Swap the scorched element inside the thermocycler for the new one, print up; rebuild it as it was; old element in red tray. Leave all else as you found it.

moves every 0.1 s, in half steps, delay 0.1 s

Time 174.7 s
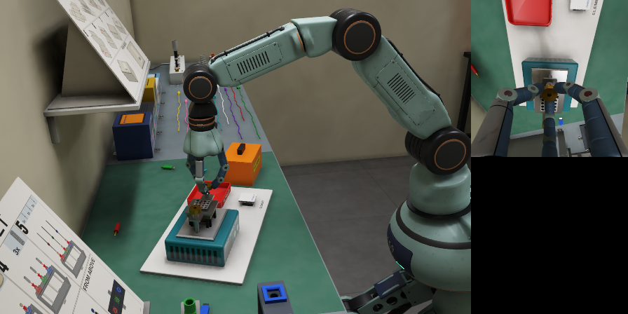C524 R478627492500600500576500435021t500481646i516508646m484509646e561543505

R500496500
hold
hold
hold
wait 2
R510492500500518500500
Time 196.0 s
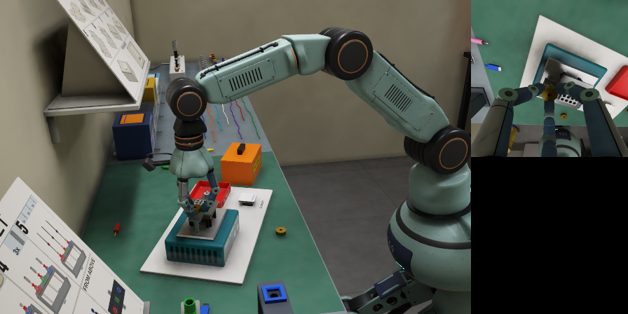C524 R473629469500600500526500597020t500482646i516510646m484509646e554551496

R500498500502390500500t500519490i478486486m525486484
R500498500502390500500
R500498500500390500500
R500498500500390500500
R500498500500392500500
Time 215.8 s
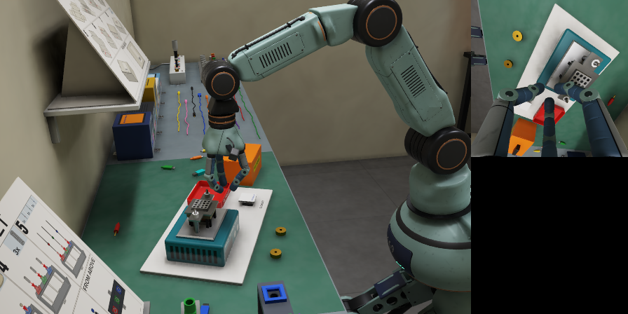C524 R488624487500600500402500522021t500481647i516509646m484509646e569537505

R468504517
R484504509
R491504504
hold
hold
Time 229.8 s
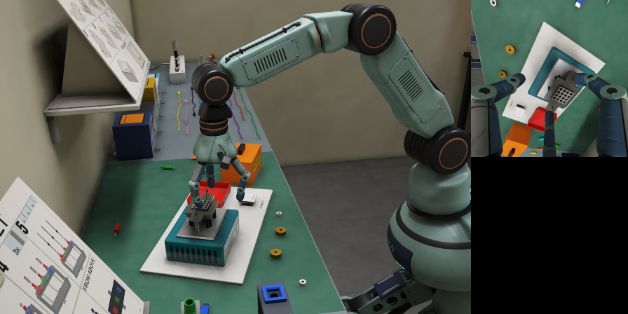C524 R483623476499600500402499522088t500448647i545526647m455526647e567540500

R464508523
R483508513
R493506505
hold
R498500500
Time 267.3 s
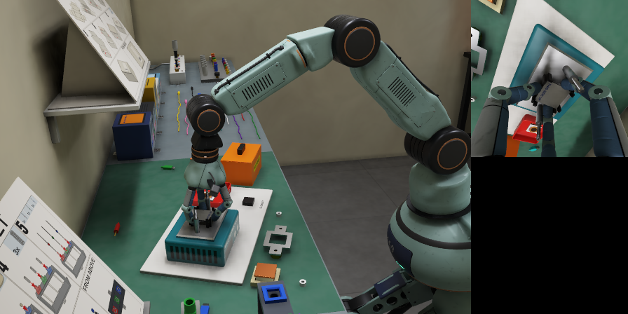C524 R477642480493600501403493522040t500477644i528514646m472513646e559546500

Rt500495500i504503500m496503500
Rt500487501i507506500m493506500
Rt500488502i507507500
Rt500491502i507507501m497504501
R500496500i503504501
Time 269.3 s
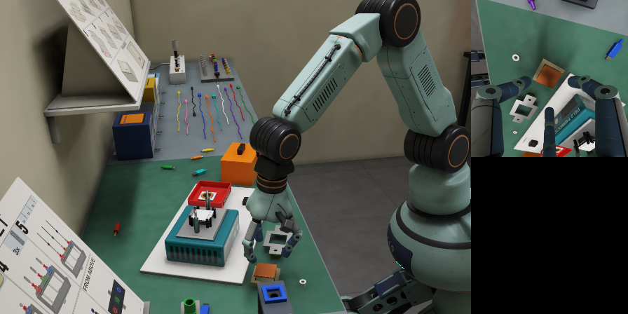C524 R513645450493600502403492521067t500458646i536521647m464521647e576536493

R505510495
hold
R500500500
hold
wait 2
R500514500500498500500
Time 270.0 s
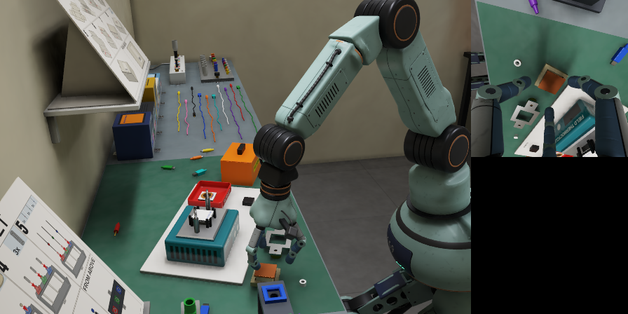C524 R514647449493600502402493521067t500458646i536521647m464521647e575536492

R500528502
R500536502500498500500
R500538500
R502530500
R500520500
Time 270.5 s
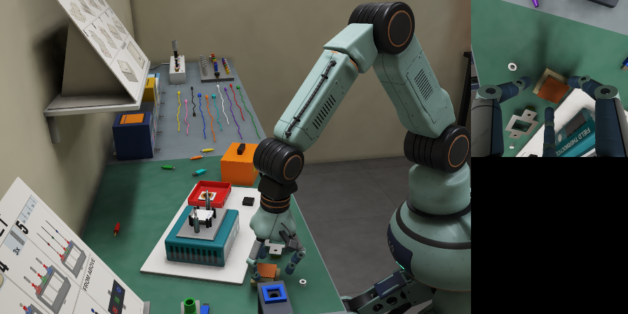C524 R514655449493600501402493519067t500458646i536521647m464521647e572538490

R500510500
hold
hold
Rt500512500i489494500m511494500
hold
Rt500512500i489494500m511494500
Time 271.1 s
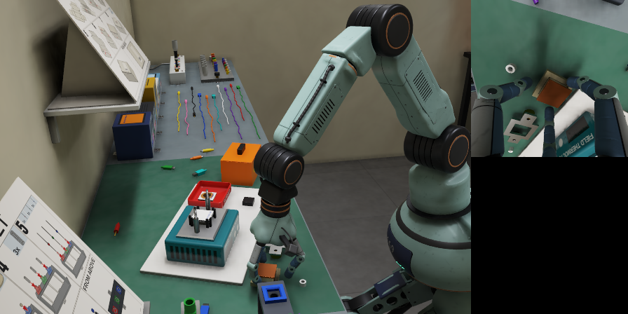C524 R514657449493600501402493519057t500464647i532519647m468518647e571539490

Ri495497500m505497500
Rt500502499i495497498m505497498
Rt500505497i488494495m512494495
Rt500510495i481490491m519490491
Rt500510496i481491492m519492492
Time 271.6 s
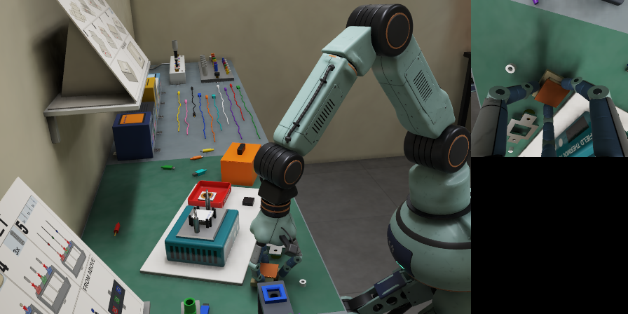C524 R514657449493600501402493519042t500474645i528513646m472513646e571539490

R500500500t500507497
Ri481494493
R500494500t500506498
R500484500m519494493
R500478500
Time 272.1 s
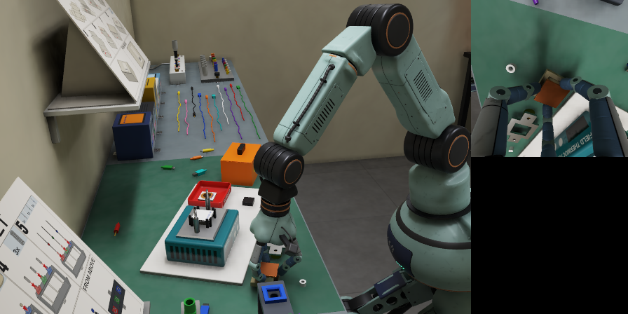C524 R514656449493600501402493519039t500476644i527512646m473512646e571539490

R500478500
R500484500
R500492500
Ri481495493
hold
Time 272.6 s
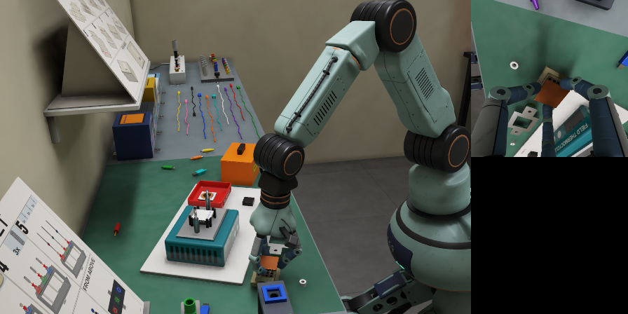C524 R514652449493600501402493519039t500476644i527512646m473512646e573538491

hold
R490480510m519495493
R475458523
R457442538
R445432547i480495493
R439428552500502500500
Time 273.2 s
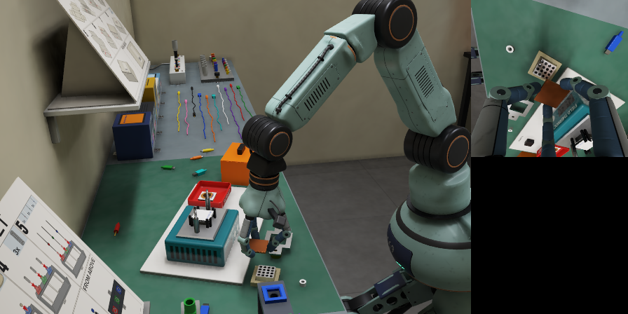C524 R507643455493600501402493519039t500476644i527512646m473512646e574536494

R437432556m520495493
R434438557
R431444561
R427464564
R427488562500502500500
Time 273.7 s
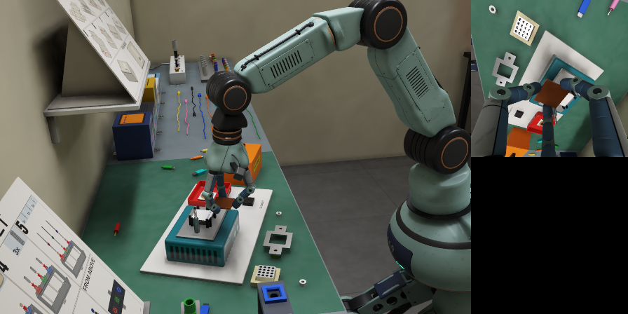C524 R488625470493600501402493520039t500477644i527512646m473512646e571537499

R442502549
R463508531
R482506515i480495492
R492502507
R497502503502500500500t500505498m520496492
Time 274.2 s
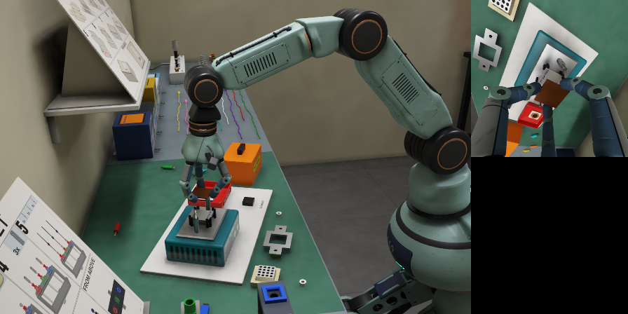C524 R477626480494600501402494521039t500477644i527512646m473512646e563543501

hold
R500500498
Ri480496492
hold
hold
R500514500
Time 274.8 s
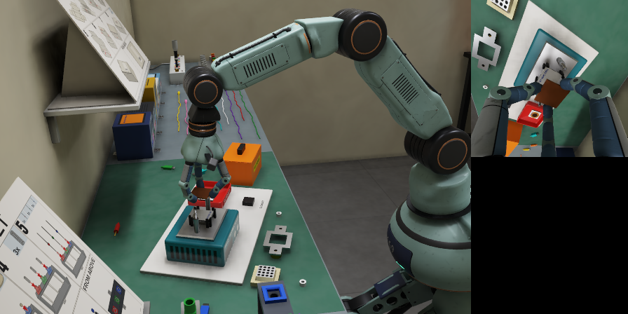C524 R477626480494600502402493521039t500477644i527512646m473512646e562543501

R500530500
R502542500
R500546500
R500538500m521496492
R500526500
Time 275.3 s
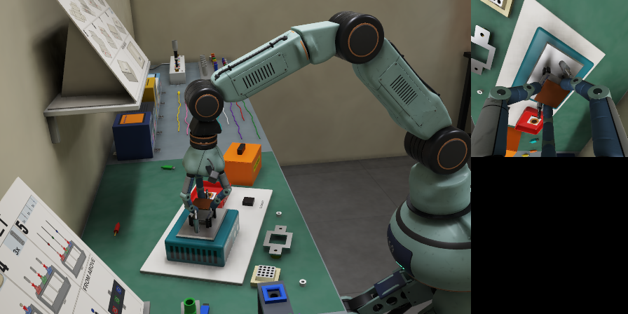C524 R477635480494600502402493521039t500477644i527513646m473512646e561545501

R500516500
R500508500i479496492
R500506500
R500506500
R500506500
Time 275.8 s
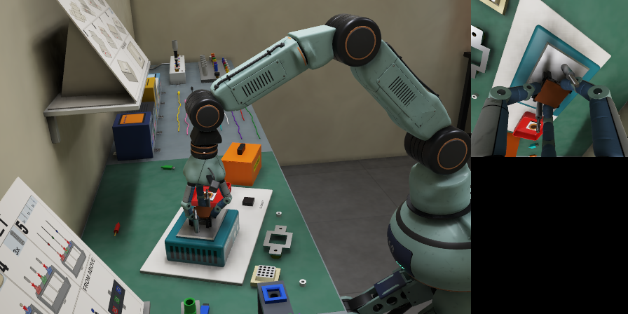C524 R477639480494600502402493521039t500477644i527513646m473512646e559546500

R500504500t500503499i485495495m515495495
R500504498t500501500i494499499m505499499
Rt500499500i501501500m499501500
R500502500t500497500i503502500m498502500
Rt500495500i504503500m496503500
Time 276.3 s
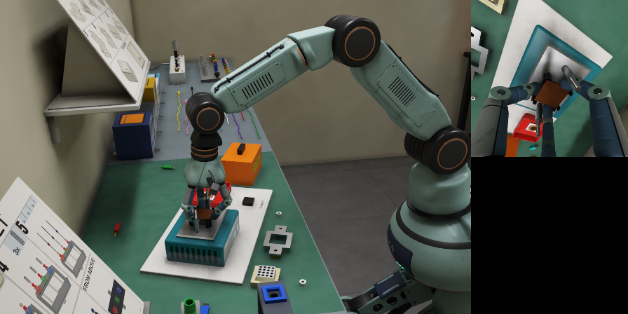C524 R477640480493600502402493521041t500476644i528513646m472513646e559546500

Rt500488501i507506500m494506500
Rt500489502m493507500
Rt500491502i503504501m494508501
R500496500m496506501
R500474500t500498501m501501501
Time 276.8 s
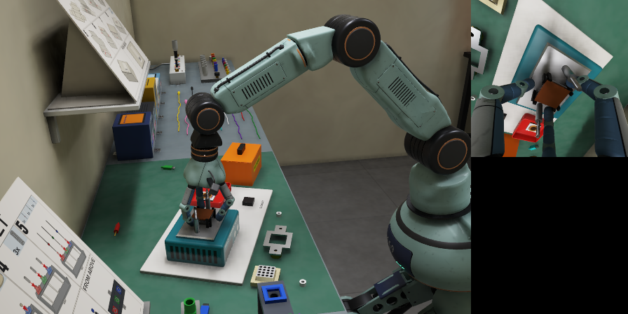C524 R477641480494600502402493521062t500464646i535519646m464520646e559546500

R500448498t500503501i495498500m504498500
R508426492m504497500
R523422480499500496500t500503500m504497500
R546450459497500493500i499499500m501499500
R567492439498500489500i499500500m503498500
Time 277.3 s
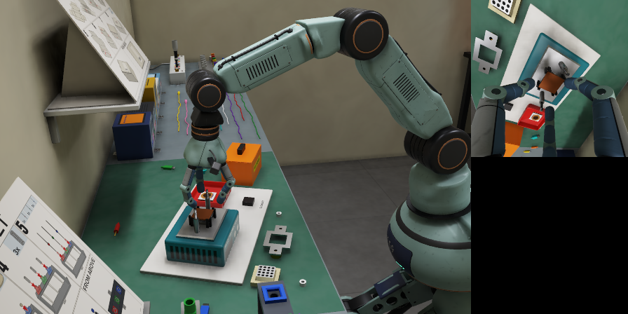C524 R479626478494600501402494521057t500465647i531518647m467520647e564542501

R574526434498500491500
R572546434499500496500
R564556440
R564564442498500498500
R561568444
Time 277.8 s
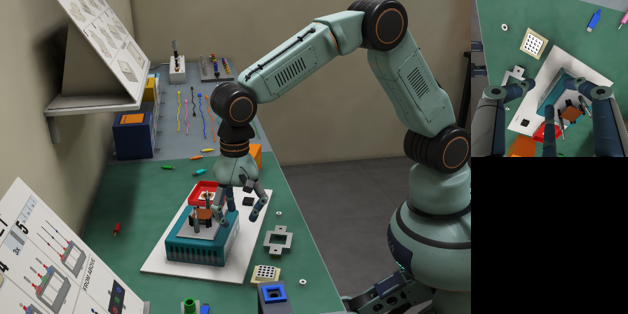C524 R498632461499600500402499521054t500465647i530518647m469518647e571537497

R554564450
R541554464
R523538478
R510522490
R505510497
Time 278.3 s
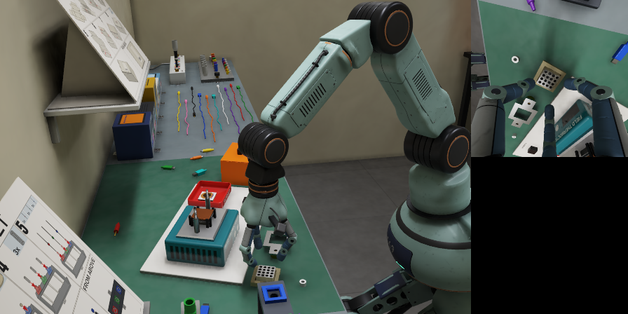C524 R511648450500600500402500521054t500465647i530518647m469518647e572539492

hold
hold
hold
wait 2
R500520500
R498540500
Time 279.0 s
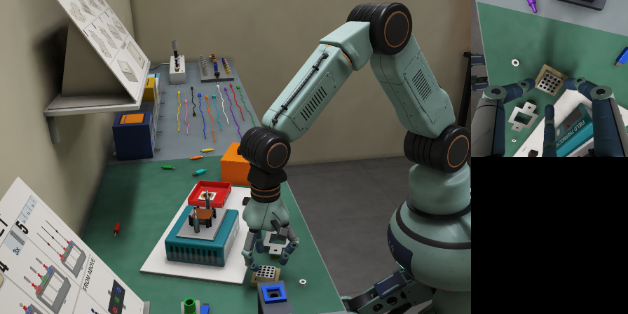C524 R512650449500600500402500521054t500465647i530518647m469518647e571539491

R498540500
R500530500
R502516500
R500504500
R500500500
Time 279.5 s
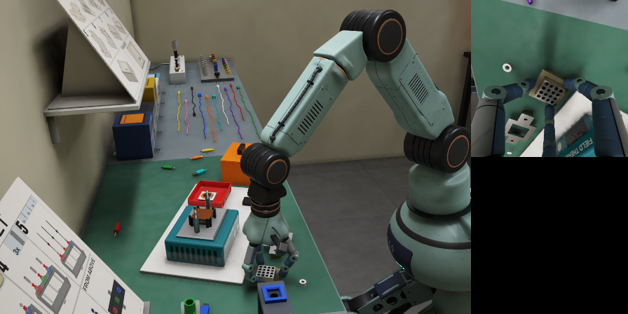C524 R512658449500600500402500521054t500465647i530518647m469518647e568542489

Rt500506500i495497500m506497500
Rt500502499i497498499m503498499
Rt500508498i491494497m510494497
Rt500505500i496497500m505497500
Rt500503501i500500501m499501501
Rt500502501i502502501m498502501
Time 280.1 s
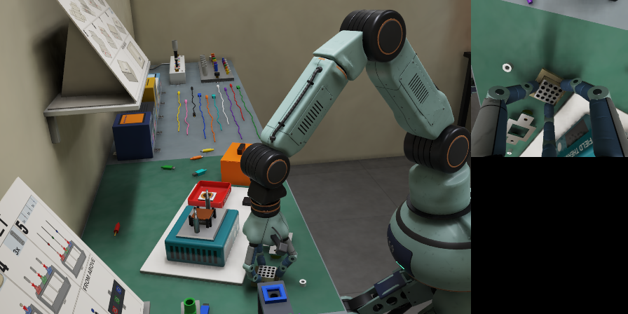C524 R512658449500600500402500521041t500473646i526514646m475514646e568542489

Rt500503499i494498498m506497498
Rt500509496i486493494m515492494
Rt500515494i478488490m523487490
Rt500515494
R500498500t500513495m521490491
R500490500i479491491m521492491
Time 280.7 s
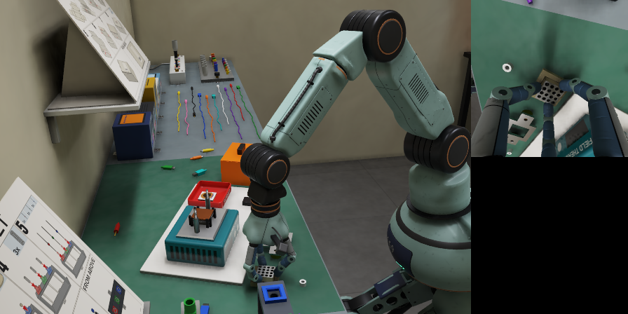C524 R512658449500600500402500521035t500477645i524512645m476511646e568542489

R500480500
R500476500
R500478500
R500486500
hold
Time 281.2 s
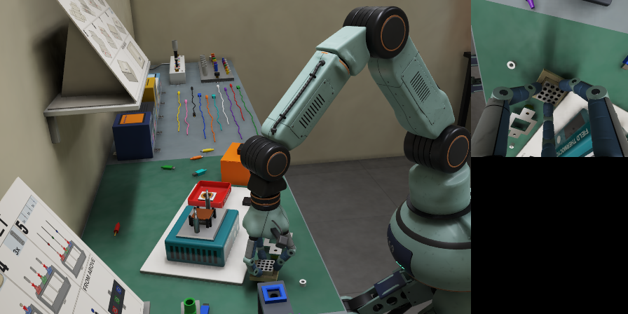C524 R512653449500600500402500521034t500478645i524512645m476511646e570540490

Rt500510496i478492491m522493491
hold
R500496500
R495480505
R487460512
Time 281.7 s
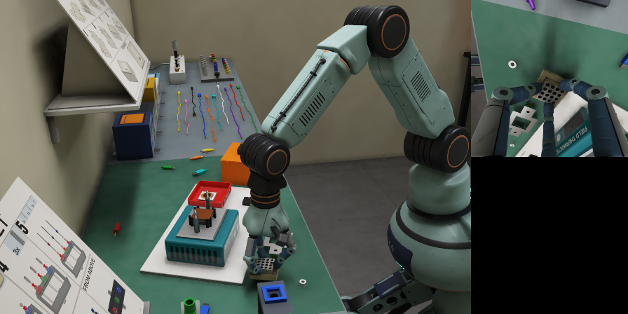C524 R512653449500600500402500521034t500478645i524512646m476512646e570540490

R475444523
R459436536i478493490m523493490
R450432542
R449434546
R449434548
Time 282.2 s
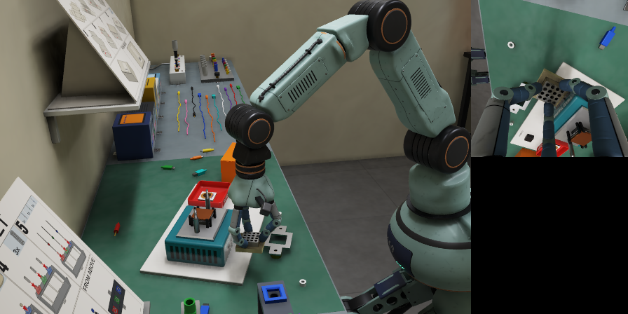C524 R503638456500600499402500521034t500478645i524512646m476512646e572538495

R447438548
R442444551
R439456554
R437474556t500509496i477493490m523494490
R439492554502502500500
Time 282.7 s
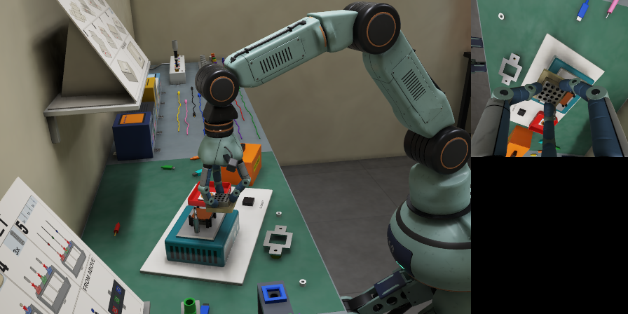C524 R487622470501600499402501521034t500478645i524512646m476512646e567540499

R454502541
R472508525
R485506511
R493502505
R498500502
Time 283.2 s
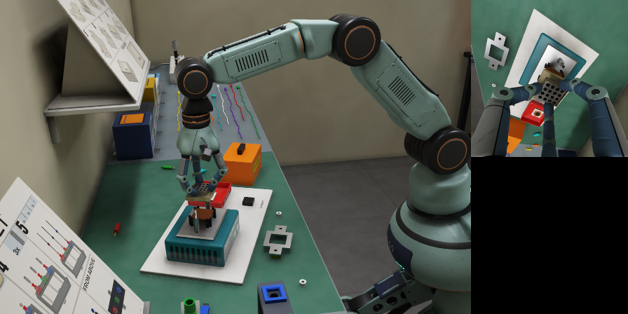C524 R476622480501600500402501522034t500478645i524512646m476512646e559546501

R500500500500500502500t500508497i477494490m524494489
hold
hold
Rt500507497
hold
hold
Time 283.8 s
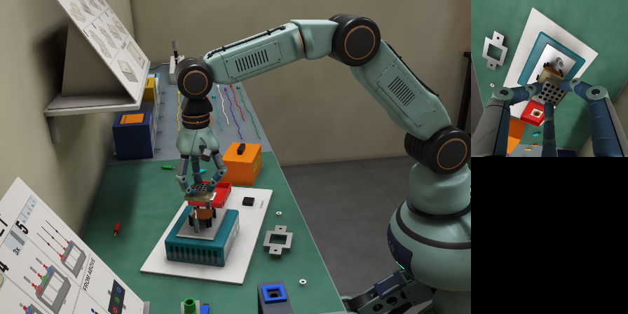C524 R476622480500600500402500522034t500478645i524512646m477512646e559545501

hold
hold
Ri476495490
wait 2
R502522502500502500500t500506497m524495489
R501544504
R499548504500502500500
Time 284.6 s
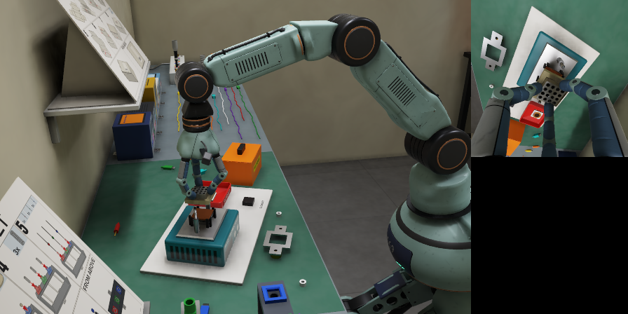C524 R476625480500600500403500523034t500478645i524513646m476513646e559546501

R500538502t500506498
R500522500
R500510500
R500506500
R500504500t500504498i483494493m519496492
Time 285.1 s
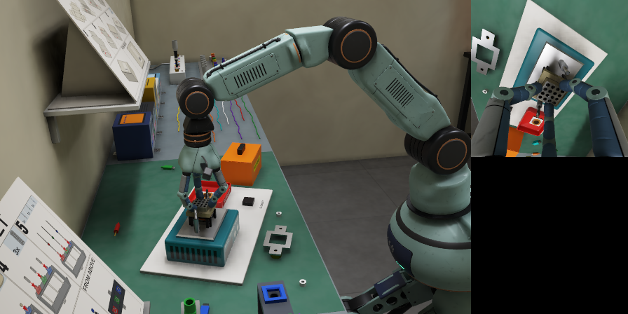C524 R476633480500600500403500523034t500478645i524513646m476513646e558547501

R500504500t500501499i493499498m507499498
Rt500499500i501501500m499501500
Rt500497500i502502500m497502500
Rt500495500i504503500m496503500
Rt500491501i505505500m495504500
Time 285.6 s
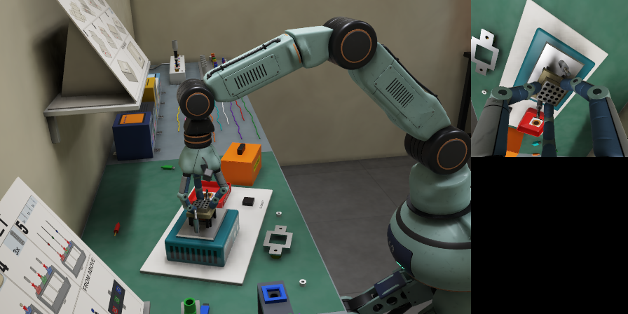C524 R476633480500600500403500523040t500476645i527513646m474513646e558547501

Rt500492501
R500496500i501502500m497503500
R502478500m498502501
R506460499t500492501i504503501m494504501
R531454501t500481501i515509501m485509501
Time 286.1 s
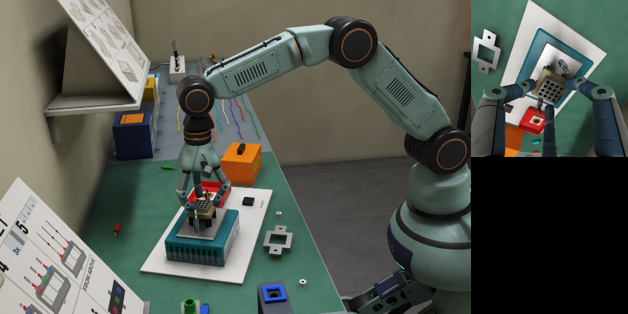C524 R476630481500600500403500523053t500467646i530517646m469518647e558547501

R559460501m486508500
R582480501502498500500
R592504502502498500500
R592528502500498500500
R587546503500498500500
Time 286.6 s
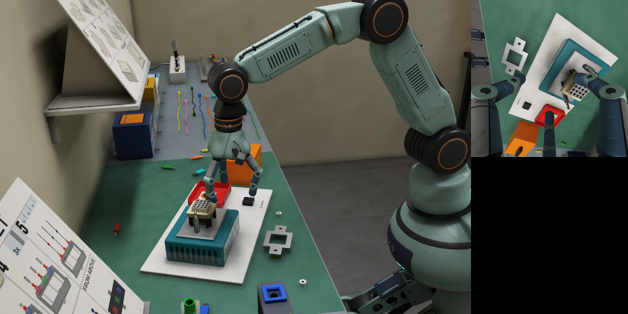C524 R496626481499600500403498522087t500449647i545526647m455526647e573535503

R576558500500498500500
R569566501
R567568502500498498500
R561564501
R541552499
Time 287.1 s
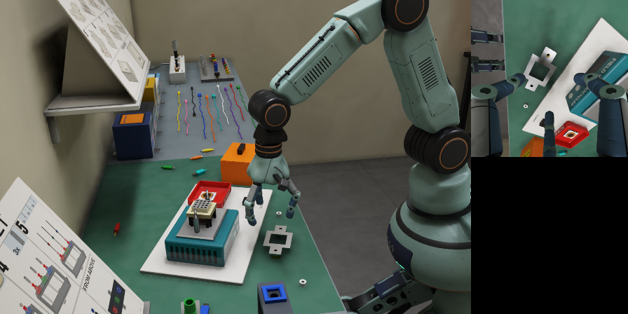C524 R516642482498600501402498520088t500448647i545526647m455526647e584530505

R522536501
R510520502
R504510501
hold
R500502500500498500500
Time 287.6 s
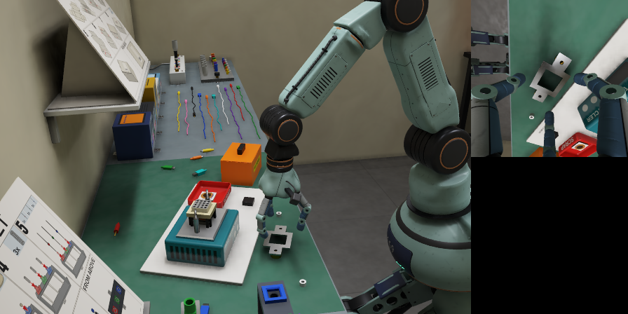C524 R521650482499600501402499520088t500448647i545526647m455526647e583530505

R500500500
hold
hold
hold
R500516500
R500530498
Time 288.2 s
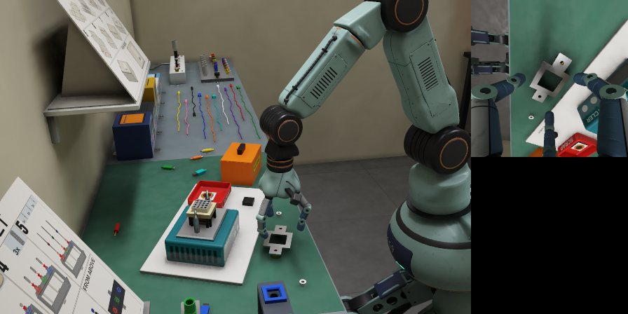C524 R521650482499600501402499520088t500448647i545526647m455526647e583530505

R500538498
R500538500
R500532500
R500522500
R500512500
